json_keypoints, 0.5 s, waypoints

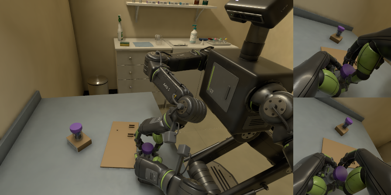R 404 131 821, 2 -1 -100, 80 -60 3, 32, tips 13 25 124, 24 71 125, 6 73 125, -10 43 56, -22 42 51. L 405 134 794, -19 -87 -46, -98 21 -1, 16, tips 13 -26 124, 14 -69 126, 7 -45 63, -10 -43 56, -22 -42 51. Base. Camera 500 518 1272, -18 -83 -53, -98 18 5
{"right": {"points": [401.0, 132.0, 941.1, 382.7, 146.2, 820.4, 424.7, 114.9, 821.8], "thumb": [12.9, 24.6, 123.9], "index": [24.4, 70.9, 125.2], "middle": [6.1, 73.2, 125.3], "ring": [-10.3, 42.6, 56.2], "little": [-21.9, 41.6, 51.2]}, "left": {"points": [427.7, 238.1, 849.3, 387.7, 137.6, 794.4, 422.9, 130.0, 794.6], "thumb": [12.7, -25.7, 123.7], "index": [14.4, -68.9, 125.7], "middle": [6.6, -44.7, 62.8], "ring": [-9.8, -43.1, 55.6], "little": [-22.0, -42.0, 50.7]}, "base": [0.0, 0.0, 0.000]}

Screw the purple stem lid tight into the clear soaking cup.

{"right": {"points": [401.1, 131.6, 941.2, 378.2, 149.5, 820.5, 429.2, 111.1, 822.0], "thumb": [13.0, 17.5, 124.1], "index": [24.1, 77.6, 125.2], "middle": [6.0, 79.7, 125.4], "ring": [-10.3, 41.8, 57.1], "little": [-21.2, 40.8, 51.9]}, "left": {"points": [426.2, 239.0, 848.7, 383.4, 138.8, 793.5, 427.4, 129.9, 793.9], "thumb": [13.1, -18.3, 123.6], "index": [14.2, -76.2, 125.4], "middle": [6.6, -44.2, 64.8], "ring": [-9.9, -42.7, 56.6], "little": [-21.0, -40.7, 51.8]}, "base": [-0.5, 0.0, 0.000]}
